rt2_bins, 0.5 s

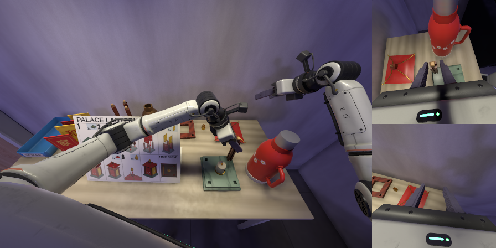R 743 -169 264, 64 31 -71, 43 -90 0, 60. L 505 -82 154, 19 -55 -81, -95 -32 0, 38. Base. Camera 147 25 585, 67 22 -71, 31 -95 0

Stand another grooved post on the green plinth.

0 128 128 128 128 128 128 135 124 149 209 128 128 135 167 128 128 128
